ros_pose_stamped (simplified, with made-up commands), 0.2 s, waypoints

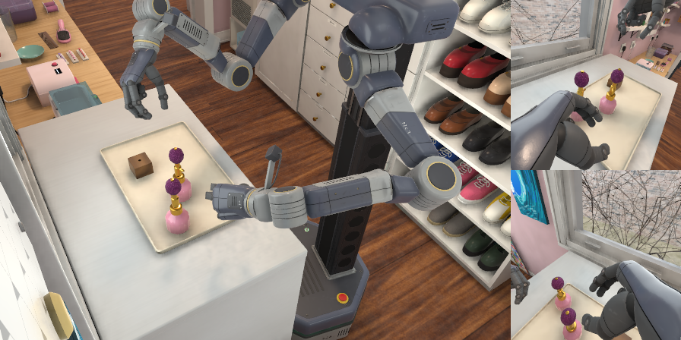R 541 81 260, -25 47 -84, 88 48 1, 36, tips 15 22 124, 24 72 125, 6 72 125, -10 41 65, -21 40 58. L 414 277 137, -24 -67 -70, -94 34 0, 35, tips 15 -22 124, 23 -72 126, 6 -72 125, -10 -40 66, -21 -39 59. Base. Camera 623 983 936, -25 -67 -70, -95 32 3
right_pose: {position: {x: 0.5415, y: 0.0807, z: 0.2601}, orientation: {x: -0.490, y: -0.826, z: -0.145, w: 0.239}}
right_gripper: {position: 0.0355}
right_thumb: {thumb_x: 0.0150, thumb_y: 0.0216, thumb_z: 0.1244}
right_index: {index_x: 0.0235, index_y: 0.0721, index_z: 0.1253}
right_middle: {middle_x: 0.0060, middle_y: 0.0722, middle_z: 0.1254}
right_ring: {ring_x: -0.0098, ring_y: 0.0413, ring_z: 0.0650}
right_little: {little_x: -0.0213, little_y: 0.0399, little_z: 0.0578}
left_pose: {position: {x: 0.4137, y: 0.2772, z: 0.1375}, orientation: {x: 0.531, y: -0.755, z: 0.222, w: 0.314}}
left_gripper: {position: 0.0346}
left_thumb: {thumb_x: 0.0150, thumb_y: -0.0222, thumb_z: 0.1245}
left_index: {index_x: 0.0235, index_y: -0.0719, index_z: 0.1255}
left_middle: {middle_x: 0.0064, middle_y: -0.0717, middle_z: 0.1254}
left_ring: {ring_x: -0.0098, ring_y: -0.0398, ring_z: 0.0657}
left_little: {little_x: -0.0214, little_y: -0.0387, little_z: 0.0594}
base: {forward: 0.0000, left: 0.0000, turn_left: 0.000}

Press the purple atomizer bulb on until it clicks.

right_pose: {position: {x: 0.5535, y: 0.0584, z: 0.2711}, orientation: {x: -0.519, y: -0.776, z: -0.200, w: 0.296}}
right_gripper: {position: 0.0360}
right_thumb: {thumb_x: 0.0148, thumb_y: 0.0212, thumb_z: 0.1238}
right_index: {index_x: 0.0239, index_y: 0.0718, index_z: 0.1254}
right_middle: {middle_x: 0.0060, middle_y: 0.0727, middle_z: 0.1250}
right_ring: {ring_x: -0.0098, ring_y: 0.0403, ring_z: 0.0657}
right_little: {little_x: -0.0214, little_y: 0.0398, little_z: 0.0593}
left_pose: {position: {x: 0.4134, y: 0.2774, z: 0.1374}, orientation: {x: 0.531, y: -0.755, z: 0.222, w: 0.314}}
left_gripper: {position: 0.0347}
left_thumb: {thumb_x: 0.0152, thumb_y: -0.0220, thumb_z: 0.1245}
left_index: {index_x: 0.0234, index_y: -0.0720, index_z: 0.1255}
left_ring: {ring_x: -0.0098, ring_y: -0.0399, ring_z: 0.0652}
left_little: {little_x: -0.0212, little_y: -0.0387, little_z: 0.0594}
